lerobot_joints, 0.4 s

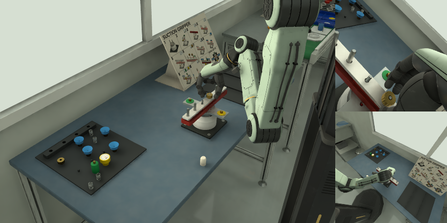R joints 74 -3 126 34 -103 -50, 293 -314 148, 0 0 -100, 98 -17 0, 36, tips 19 29 148, 30 84 150, 8 83 150, -13 49 79. Torso joints 737. Base. Camera 202 921 916, 18 -80 -57, -98 -21 -1
{"j1.pos": 74.0, "j2.pos": -2.8, "j3.pos": 125.9, "j4.pos": 33.6, "j5.pos": -102.6, "j6.pos": -50.5, "grip.pos": 31, "thumb_x.pos": 19.0, "thumb_y.pos": 28.9, "thumb_z.pos": 148.5, "index_x.pos": 30.5, "index_y.pos": 83.6, "index_z.pos": 149.9, "middle_x.pos": 7.9, "middle_y.pos": 83.4, "middle_z.pos": 149.6, "ring_x.pos": -13.4, "ring_y.pos": 48.6, "ring_z.pos": 79.5, "t1.pos": 736.9, "forward.pos": 0.0, "left.pos": 0.0, "turn_left.pos": 0.0}

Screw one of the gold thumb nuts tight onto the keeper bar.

{"j1.pos": 68.1, "j2.pos": -2.9, "j3.pos": 126.0, "j4.pos": 31.2, "j5.pos": -99.9, "j6.pos": -46.2, "grip.pos": 31, "thumb_x.pos": 19.2, "thumb_y.pos": 28.8, "thumb_z.pos": 148.4, "index_x.pos": 30.7, "index_y.pos": 83.9, "index_z.pos": 149.8, "middle_x.pos": 8.0, "middle_y.pos": 83.3, "middle_z.pos": 149.6, "ring_x.pos": -13.4, "ring_y.pos": 48.6, "ring_z.pos": 79.6, "t1.pos": 736.9, "forward.pos": 0.0, "left.pos": 0.0, "turn_left.pos": 0.0}
